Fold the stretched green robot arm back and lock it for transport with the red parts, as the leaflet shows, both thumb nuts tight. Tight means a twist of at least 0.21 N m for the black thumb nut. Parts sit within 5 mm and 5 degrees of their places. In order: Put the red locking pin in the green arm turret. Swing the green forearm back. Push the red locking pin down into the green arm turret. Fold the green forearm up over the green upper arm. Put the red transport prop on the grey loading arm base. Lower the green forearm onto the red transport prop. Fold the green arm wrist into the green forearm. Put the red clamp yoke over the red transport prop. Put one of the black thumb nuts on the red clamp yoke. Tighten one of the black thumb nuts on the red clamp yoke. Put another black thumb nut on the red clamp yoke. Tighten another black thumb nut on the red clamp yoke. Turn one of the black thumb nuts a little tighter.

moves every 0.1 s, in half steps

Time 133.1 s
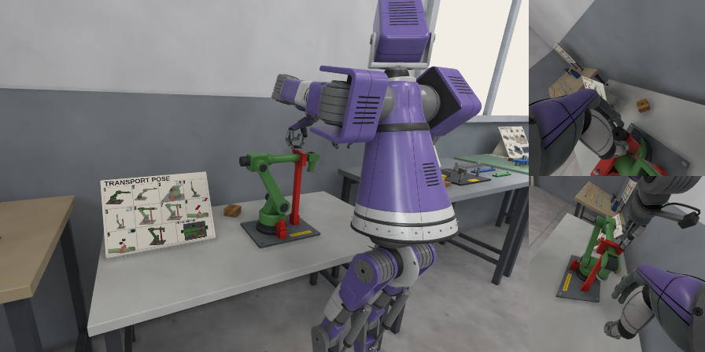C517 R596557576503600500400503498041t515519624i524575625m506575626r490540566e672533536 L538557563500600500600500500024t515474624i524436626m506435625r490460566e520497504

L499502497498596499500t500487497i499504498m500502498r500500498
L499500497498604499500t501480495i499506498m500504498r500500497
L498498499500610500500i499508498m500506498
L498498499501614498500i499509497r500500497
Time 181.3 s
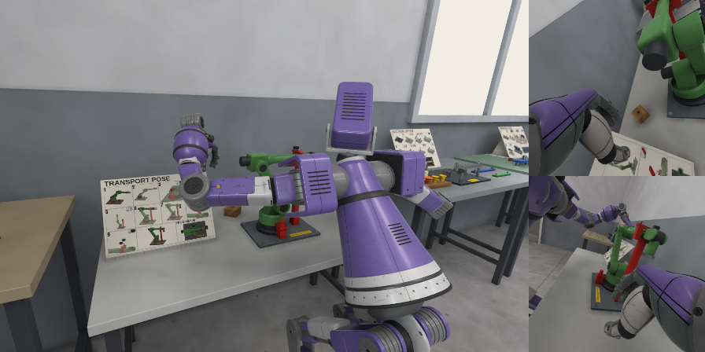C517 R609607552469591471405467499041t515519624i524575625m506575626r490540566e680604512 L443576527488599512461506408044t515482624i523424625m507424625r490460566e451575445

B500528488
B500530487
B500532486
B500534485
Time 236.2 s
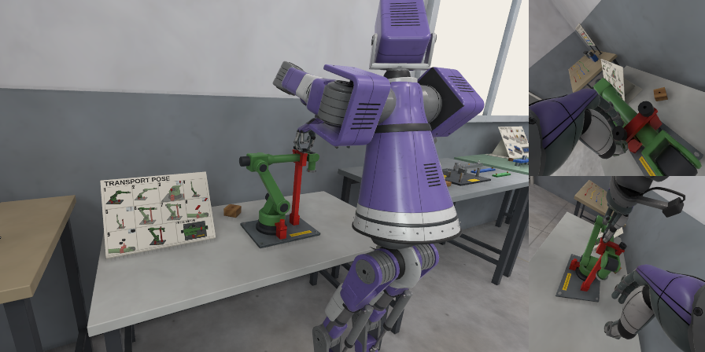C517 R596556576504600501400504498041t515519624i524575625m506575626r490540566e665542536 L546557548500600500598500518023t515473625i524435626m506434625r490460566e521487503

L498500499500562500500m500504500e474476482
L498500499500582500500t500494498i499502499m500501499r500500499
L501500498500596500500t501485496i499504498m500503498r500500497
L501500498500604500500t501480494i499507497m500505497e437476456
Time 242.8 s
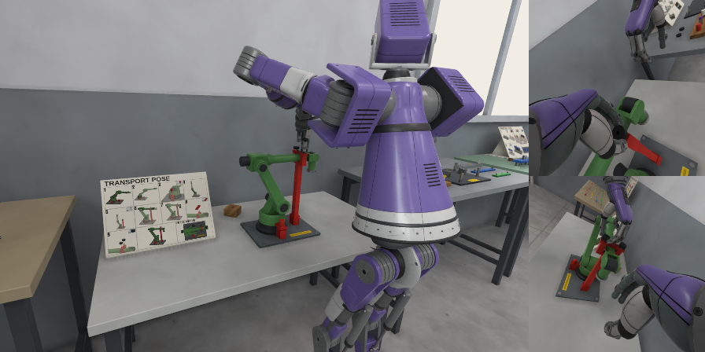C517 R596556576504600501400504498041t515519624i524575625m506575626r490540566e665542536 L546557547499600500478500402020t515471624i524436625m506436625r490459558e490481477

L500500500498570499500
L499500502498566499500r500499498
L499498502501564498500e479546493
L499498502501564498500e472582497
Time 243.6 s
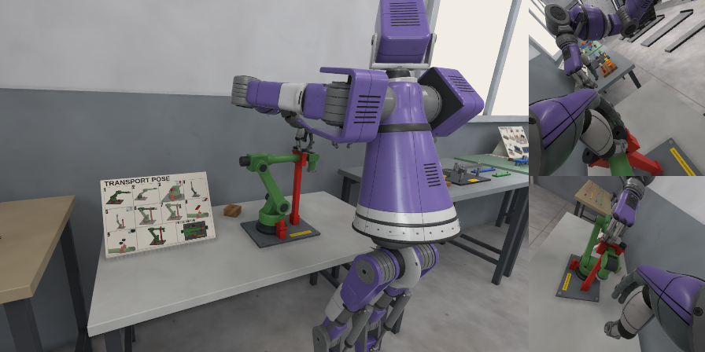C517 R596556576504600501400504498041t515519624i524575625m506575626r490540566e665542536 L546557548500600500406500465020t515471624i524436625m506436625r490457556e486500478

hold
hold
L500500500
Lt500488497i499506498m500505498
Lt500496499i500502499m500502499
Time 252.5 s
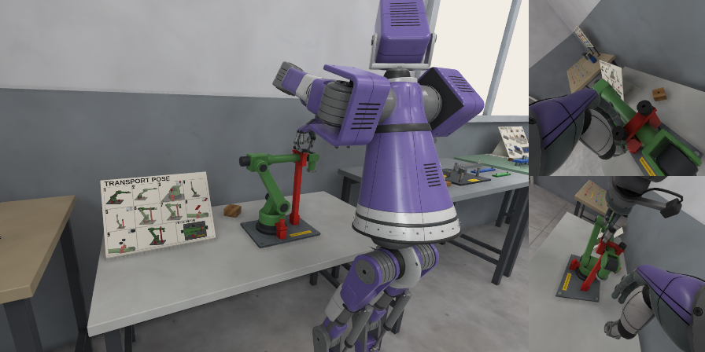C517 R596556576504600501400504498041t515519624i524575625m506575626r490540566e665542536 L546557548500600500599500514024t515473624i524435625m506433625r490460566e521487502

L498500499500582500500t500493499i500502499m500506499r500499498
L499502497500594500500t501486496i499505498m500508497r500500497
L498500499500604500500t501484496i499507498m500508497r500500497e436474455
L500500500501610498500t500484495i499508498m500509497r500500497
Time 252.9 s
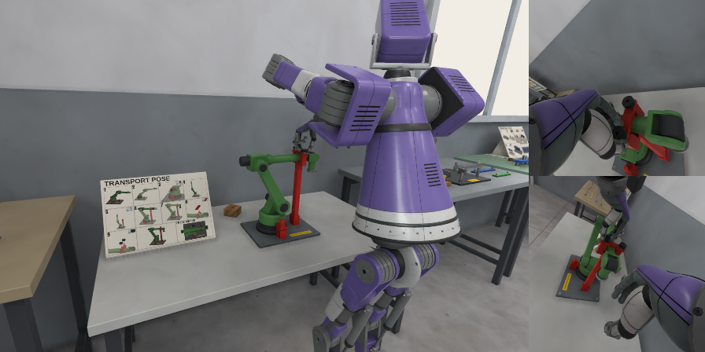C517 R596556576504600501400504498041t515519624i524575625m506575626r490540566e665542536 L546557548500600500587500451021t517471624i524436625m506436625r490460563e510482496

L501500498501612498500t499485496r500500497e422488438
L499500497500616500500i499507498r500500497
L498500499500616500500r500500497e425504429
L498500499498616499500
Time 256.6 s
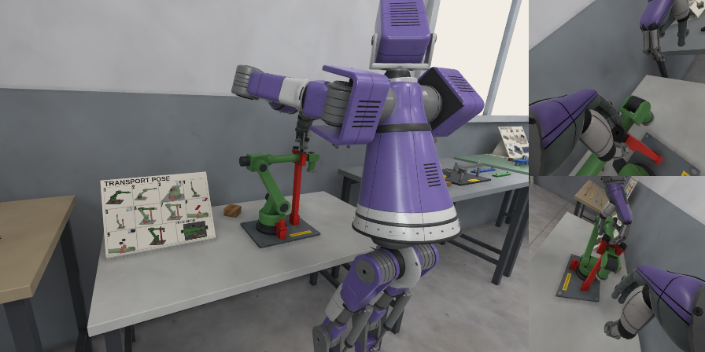C517 R596556576504600501400504498041t515519624i524575625m506575626r490540566e665542536 L546557548500600500502500400031t515476624i524430625m506430625r490460566e487493478

L500500500500512500500t500496500i500504500m500505500
L500500500500524500500t500496500i500504500m500504500
L498500499500544500500t500501500i500504500m500499500
L499502497498562499500t500498500i500501500m500502500e485496476
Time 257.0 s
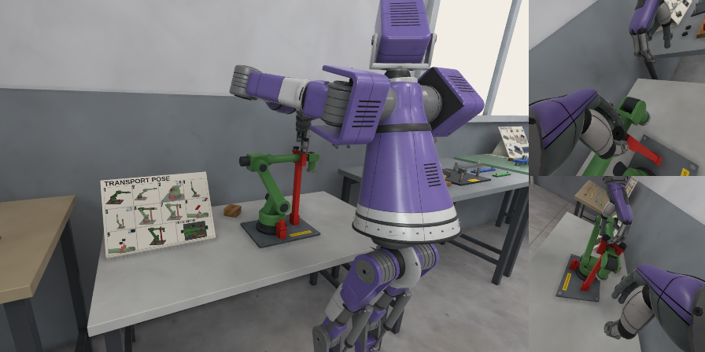C517 R596556576504600501400504498041t515519624i524575625m506575626r490540566e665542536 L546557548500600500484500401024t515473624i524435625m506434625r490460566e485493476

L498502499498572499500t500491498i499503499m500505498r500500498
L499498502500574500500t501485496i499505498m499508497r500500497e494498490
L499498502501568498500t501484495i499507498m499508497
L499498502501544498500t500484495i499508497m500509497r500500497
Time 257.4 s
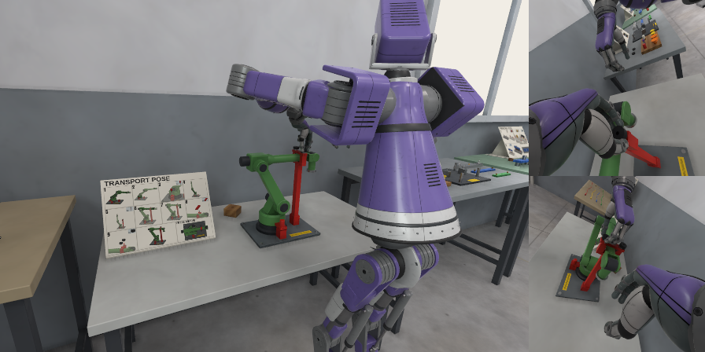C517 R596557576504600501400504498041t515519624i524575625m506575626r490540566e665542536 L546558548500600499439499421020t517471624i524436625m506436625r490460563e484494473

Lt498485496i499509498r500500497
hold
Li499508498m500508497r500500497
hold
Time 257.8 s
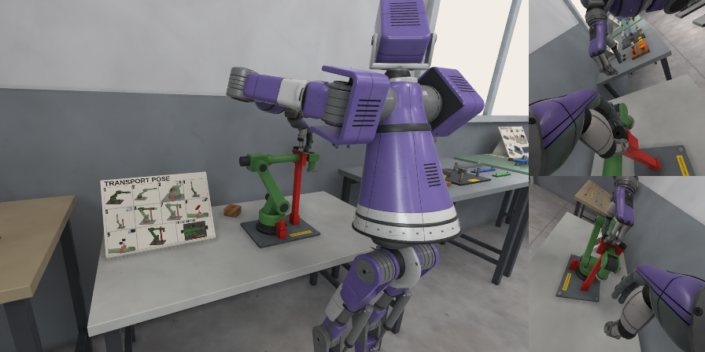C517 R596556576504600501400504498041t515519624i524575625m506575626r490540566e665542536 L546557548500600500433500426020t517471624i524436625m506436625r490460560e483495474

Lm500507497r500499498
L501498498500496500500t499493498i499503499m500503499r500499500
L501498498500490500500t500501500i500499500m500500501r500500502
L500498500500484500500m500499500r500501502
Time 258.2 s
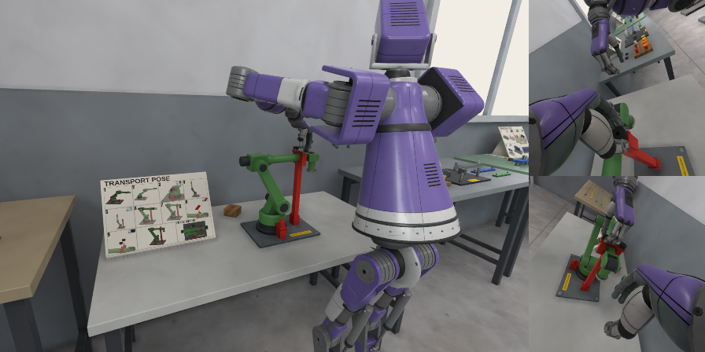C517 R596556576504600501400504498041t515519624i524575625m506575626r490540566e665542536 L546557548500600500437500422023t517473624i524435625m506435626r490459560e483494473

L500498500500482500500t500502500i500499500m500499499e503482499
L500478500500486500500t500502500i500498500m500498499
L501446498t500503500i500497500m500497500
L501444498t499506500i500493500m500493500r500500502
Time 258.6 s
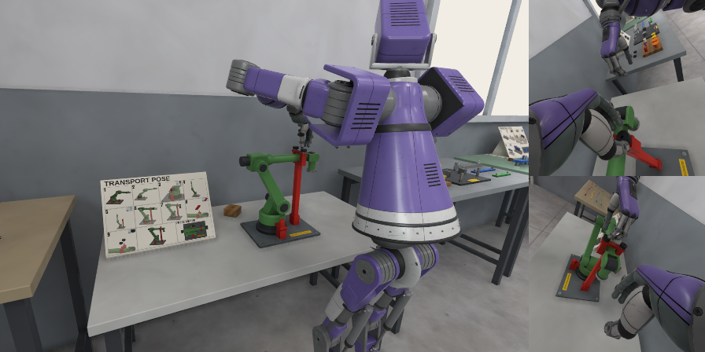C517 R596556576504600501400504498041t515519624i524575625m506575626r490540566e665542536 L546550548500600500443500418028t517475624i524433625m506432625r490460560e484490472

L500470500r500500504
Lt499503500i500495500r500500504
Lt499501500r500500503
Lr500500502
Lt499500500
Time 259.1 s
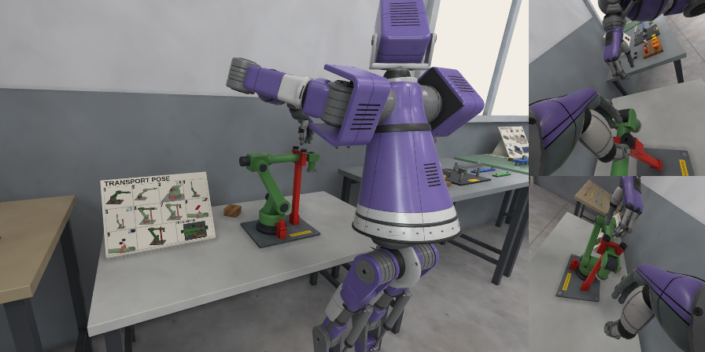C517 R596556576504600501400504498041t515519624i524575625m506575626r490540566e665542536 L546548548500600500443500418038t516480624i524427625m506427625r490460566e484489472

hold
Rt500497501i499505502m499494497
Rt500487501i496516502m499479485
Rt500476500i495524500m499473468
Rt500474498i494523497m500477456
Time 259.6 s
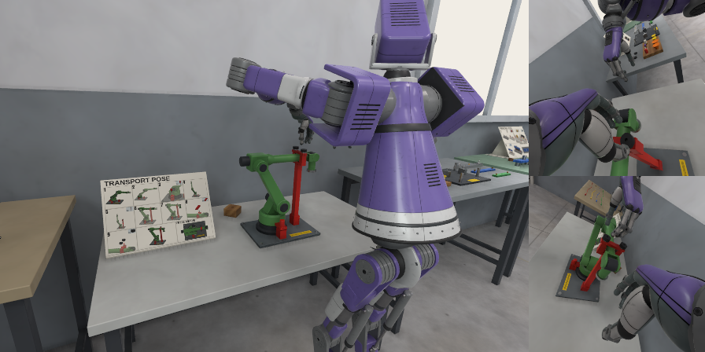C517 R596556576504600501400504498051t515507626i521590627m505554609r490540566e665542536 L546548548500600500443500418038t515480624i524427625m506427625r490460566e484489472

Rt500481497i494515496m501489469
Ri496507498m501497485
Rm501499494
Rm500500496
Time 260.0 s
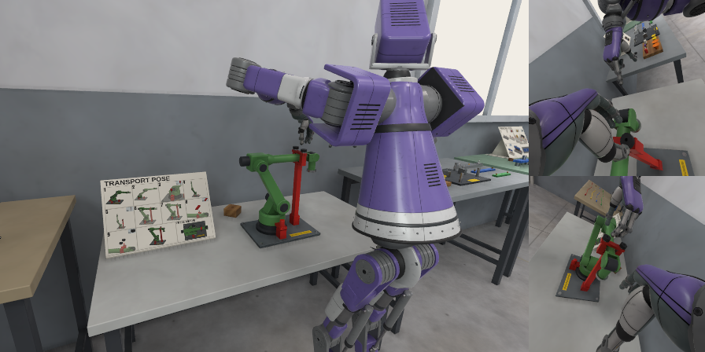C517 R596556576504600501400504498072t515488623i515606624m506543577r490540566e665542536 L546548548500600500443500418038t515480624i524427625m506427625r490460566e484489472

hold
R494496495502498501500t500509502i500497501 L497498496
R475484471510488507500t501514502i500492502 L480484487
R456470447519478512500t501516501i500489501 L462470478
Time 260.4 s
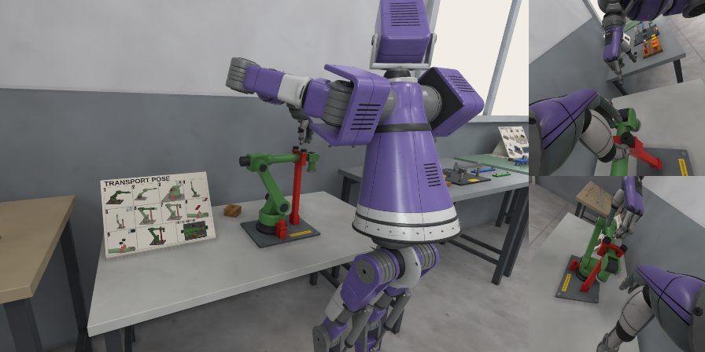C517 R594555574502600504400502495063t515495624i515602625m506543575r490540566e665543535 L544547547500600500443500418038t515480624i524427625m506427625r490460566e483488470

R443462436524474515500t500512500i500487501 L456462472e480486453
R438460438524474515500t500510500i500489500 L457462470
R433460442524472515500t500512500i500489500 L456462472
R432462448524472515500t500512500i500489500 L455464474499502502500
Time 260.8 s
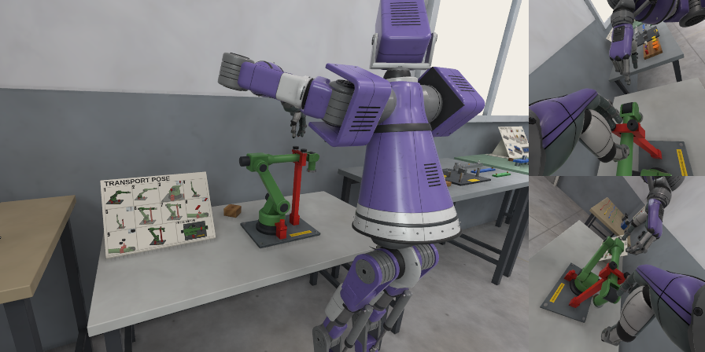C517 R581547562490597520403495476039t515510625i515586626m506543575r490540566e661545536 L535540541500600500443500418038t515480624i524427625m506427625r490460566e478487460

R429464454523470517500t500505500i500489500 L453464473
R436474459521472516500t500502500i500496500 L454464471
R446484465520470513500t500501500i500495500 L454464471
R458494469519468512500t500502500 L456466472498502499500
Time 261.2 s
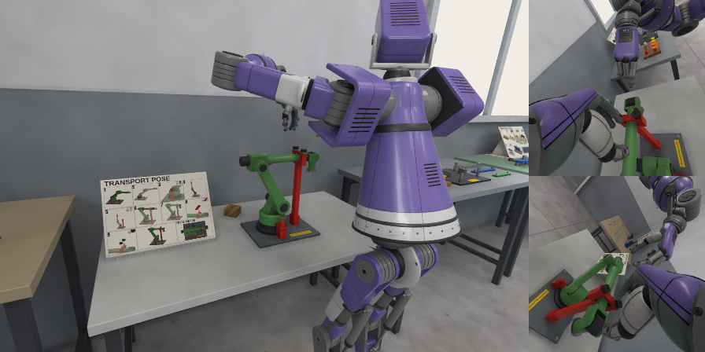C517 R568541555476592531410491458029t515516625i515578626m506543575r490540566e653546538 L527533536500600500442500418038t515480624i524427625m506427625r490460566e475487451

R470506475519466512500 L456478472
R477514479517466511500t500508499i500491499m500500498r500500499 L455490470e491502457
R477516483517466511500t500502499i500497499m500501500r500499500 L451502468499502502500
R473516486517468511500t499500500i500501500r500500501 L451512465
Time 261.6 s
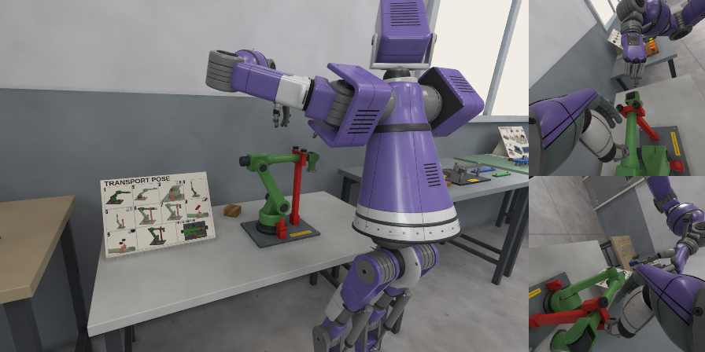C517 R561542550461585535423491436021t515521624i515571625m506543574r490540566e650549536 L517529530500600500442500419038t515480624i524427625m506427625r490460566e473488442

R472516490517468511500t500497500r500500501 L450518467497502501500
R468516492517466511500 L450518467
R463516497517466511500 L447516468499502502500
R462516498515468510500 L447516468499504502500
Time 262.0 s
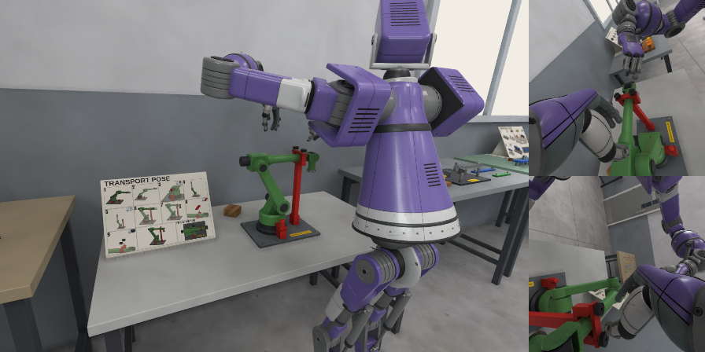C517 R553546548444576533444495417025t515519624i515574626m506544574r490540566e647551535 L505533522499600499440498420038t515480624i524427625m506427625r490460566e472493433

R468520497513474509500 L446514469
R476526499511480506500 L443510470497504501500
R485532499507486504500 L442508472
R491536500504492502500 L444510473
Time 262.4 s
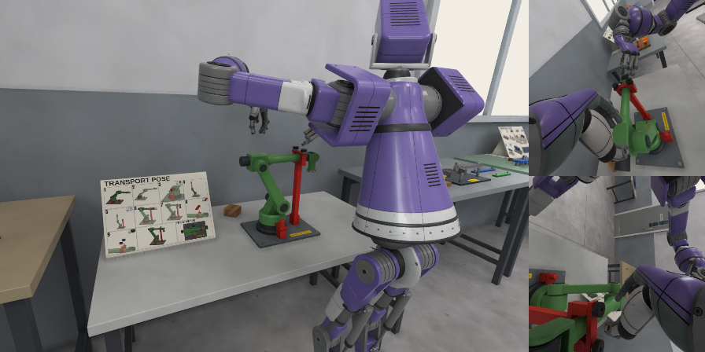C517 R547551547436571529458500409025t515519624i515574626m506544574r490540566e643553535 L493535515499600498438497421038t515480624i524427625m506427625r490460566e471496427

R497540501 L444510473499504502500
R500538500 L449508473
R500522500 L470504484
R500508500 L489502494
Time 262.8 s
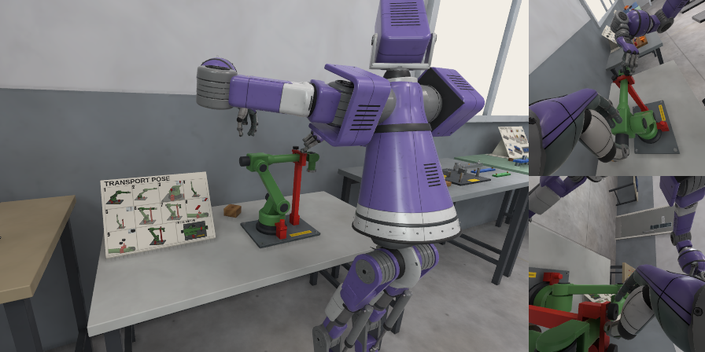C517 R547558547435571529459500409025t515519624i515574626m506544574r490540566e644556532 L484537510498600498437497423038t515480624i524427625m506427625r490460566e471498423

hold
hold
L500500500
Ri500499500
R500500500502502501500t500506501i500493500
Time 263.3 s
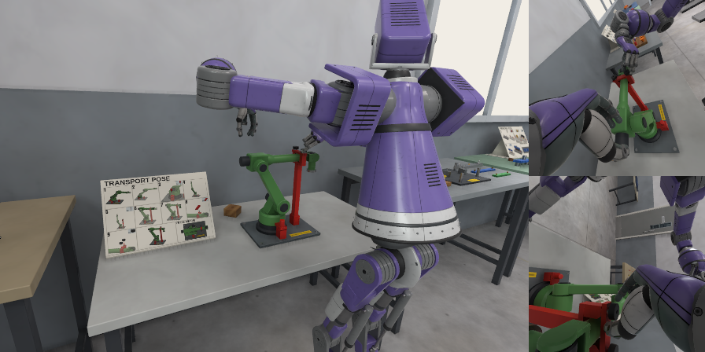C517 R547558547435571529459500409025t515519624i515574626m506544574r490540566e644556532 L483537510498600497437497423038t515480624i524427625m506427625r490460566e471498423

R499502502502504501500t500512500i500488500
R499504502500504500500i500487500
Rt500511500i500494500
Rt501508498i501490497m500500499r500500499
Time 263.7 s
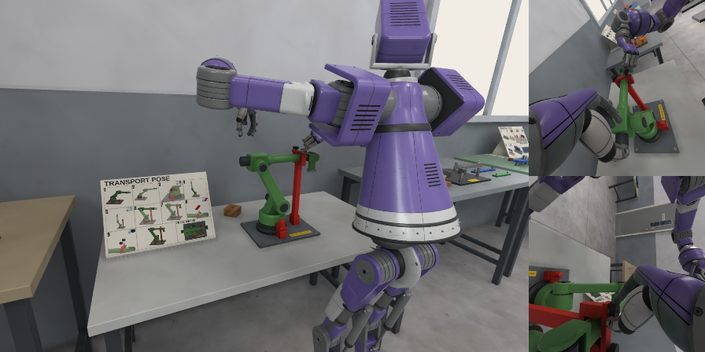C517 R547558547436570531457500410013t514527625i515566627m506544574r490540566e645556532 L483537510498600497437497423038t515480624i524427625m506427625r490460566e471498423

Rt503524491i505474489m500500497r500500497
Rt505537482i508461479
Rt505540480i507461478m500500497r500500497
Rt505542480i506460478m500500497r500500497
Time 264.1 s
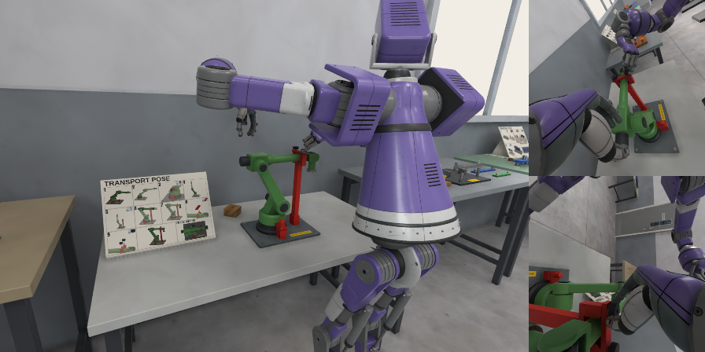C517 R547558547436570531457500410011t515528624i516563625m506544571r490540563e645556532 L483537510498600497437497423038t515480624i524427625m506427625r490460566e471498423

Rm500500497r500500497
Rm500500497r500500497
R498500499500510500500t506542479m500500497r500500497
R499500497500526500500
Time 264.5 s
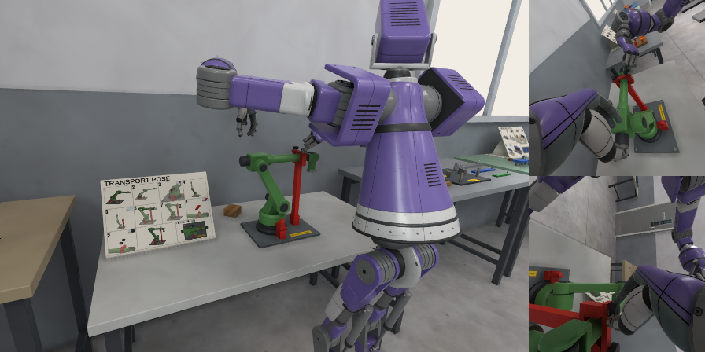C517 R547558548437570532455500411011t514528624i515563625m506544568r490540559e645557531 L483537510498600497437497423038t515480624i524427625m506427625r490460566e471498423

R498500495500536500500m500500497r500501497
R498500495500540500500e504520480
R496500495500538500500m500500497
R495500497500540500500r500501499
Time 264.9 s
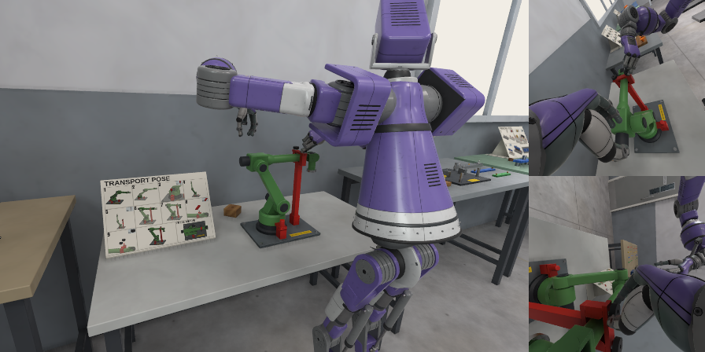C517 R546558547448571548433500426011t513528624i515563625m506544565r490541557e646560528 L483537510498600497437497423038t515480624i524427625m506427625r490460566e471498423

R495500497502540501500
R497500496502540501500
R497500496500540500500t508541480i508461479m500501499r500501500
R495498497500540500500
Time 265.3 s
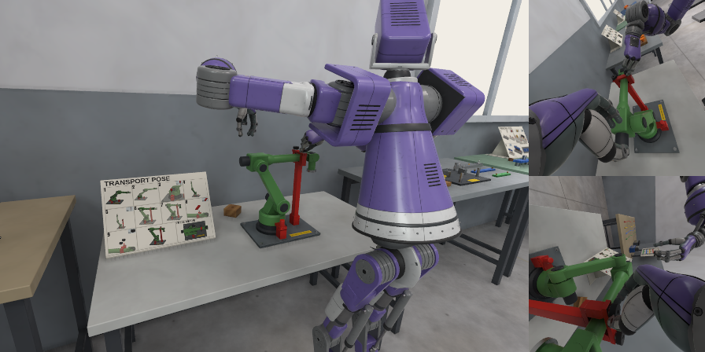C517 R546558547463570560415500447011t513528624i515563625m506545563r490542556e643564524 L483537510498600497437497423038t515480624i524427625m506427625r490460566e471498423

R495498497500540500500
R495500497501540498500
R496500498501540498500t509540481i507462480e454520476
R496500498503540499500
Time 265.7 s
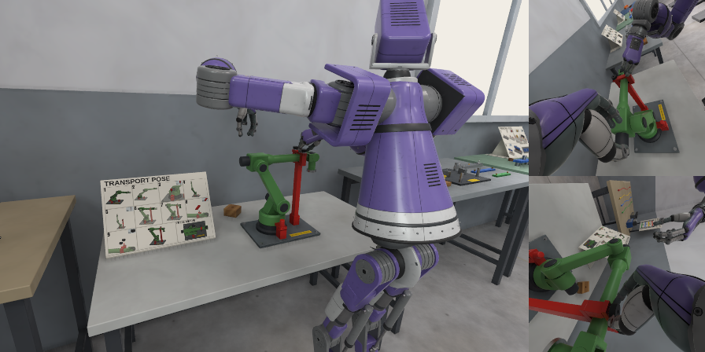C517 R546558547481571568404500473011t512528624i516563625m506545562r490543556e635568520 L483537510498600497437497423038t515480624i524427625m506427625r490460566e471498423

R496500500503540499500
R496500500501540498500i507463481e458498498
R496498500500536500500e468486513 Le500492500
R497498501501526498500e478486516
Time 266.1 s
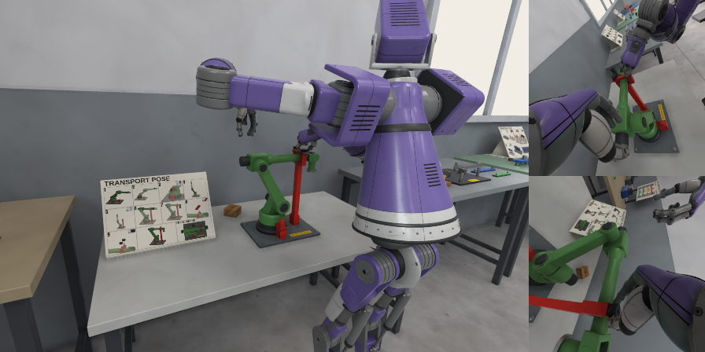C517 R545558547499571571400500499011t512528624i516563625m506545562r490543556e627568519 L483537510498600497437496423038t515480624i524427625m506427625r490460566e471498423

R500498500501514498500
Rt511540481i507464482
R502498501500504500500
hold
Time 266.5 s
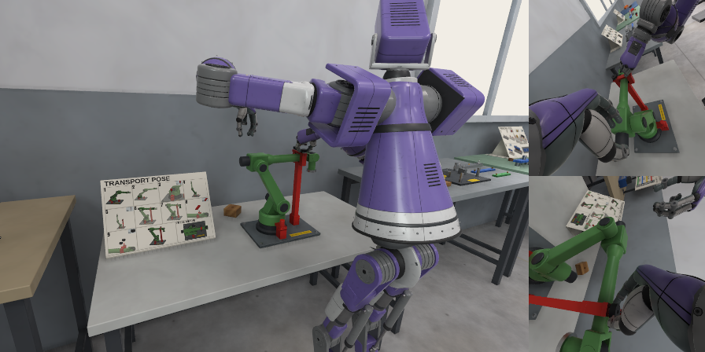C517 R545558547503571571400500504011t512528624i516563625m506545562r490543556e626567520 L483537510498600497437497423038t515480624i524427625m506427625r490460566e471497422

Rt511539482i507465483
R500500500501502498500t510534485i505470486
R503500499501490498500t504515496i502487496
R504500500501476498500t499500500i500501500
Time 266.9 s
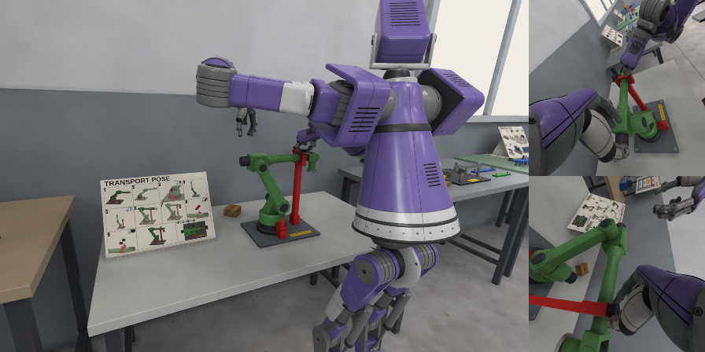C517 R545558547500570571400500499013t513526625i516563625m506545562r490543556e626567520 L483537510498600497437497423038t515480624i524427625m506427625r490460566e471497422

R506500501500478500500t499499500
R503500499500490500500t500499500i500502500
Rt500499500i500502500
R498500499t500496499i500504500m500500501
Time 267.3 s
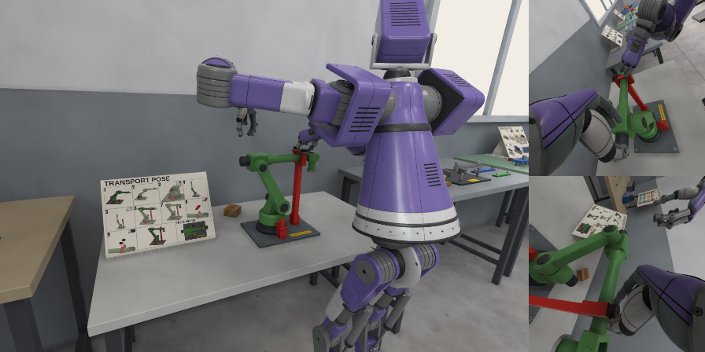C517 R546558547494570571400500492016t512524625i516566625m506545562r490543556e630567521 L483537510498600497437497423038t515480624i524427625m506427625r490460566e471497423

Rt501492499i499511500m500499505r500498505
Rt502494500i499509500m500499506r500497506
Rt502497500i499504500m500500506r500498507
Rt502500500m500500506r500500505
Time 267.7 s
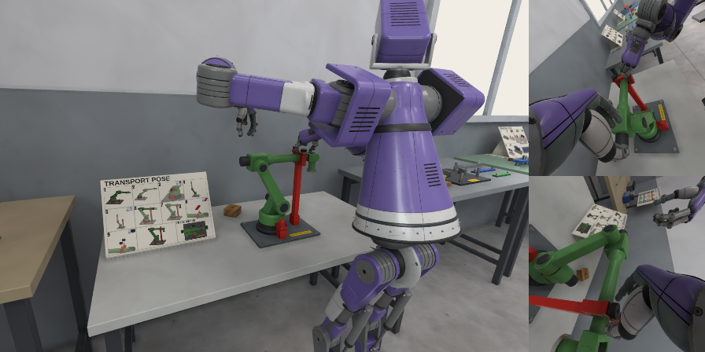C517 R546558547494570571400500492027t514518624i515575625m506544568r490540562e630567521 L483537510498600497437497423038t515480624i524427625m506427625r490460566e471497422

Rt501501500i500499500m500499505
R497488510500488500500m500499504r500500502
R492472523500472500500
R492468532500464500500
